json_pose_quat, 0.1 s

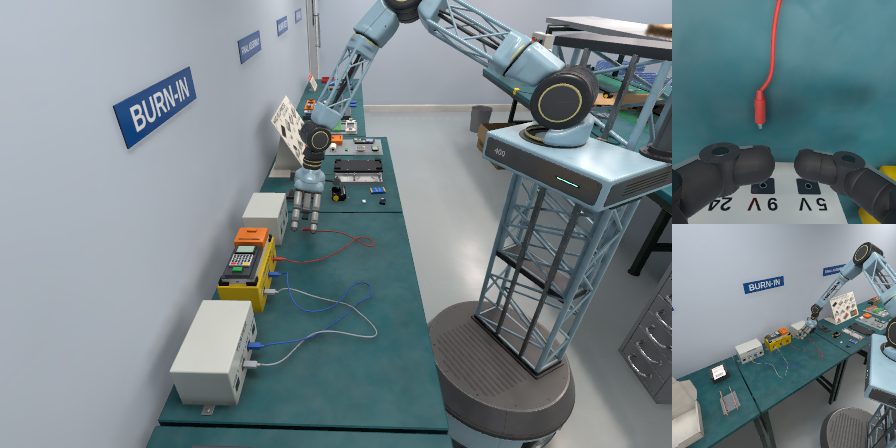R 624 -422 79, 20 1 -98, 40 91 9, 13, tips 0 -19 158, 30 123 159, 0 18 160, -30 125 157. Base. Camera 990 619 756, -35 -76 -55, -90 43 -2
{"arm": {"position": [0.624, -0.422, 0.079], "rotation": [0.097, 0.207, 0.973, 0.026], "gripper": 0.013, "thumb": [0.000, -0.019, 0.158], "index": [0.030, 0.123, 0.159], "middle": [0.000, 0.018, 0.160], "ring": [-0.030, 0.125, 0.157]}, "base": [0.000, 0.000, 0.000]}

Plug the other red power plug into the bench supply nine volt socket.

{"arm": {"position": [0.613, -0.436, 0.074], "rotation": [0.094, 0.211, 0.973, 0.025], "thumb": [0.000, -0.020, 0.158], "index": [0.030, 0.125, 0.157], "middle": [0.000, 0.017, 0.160]}}
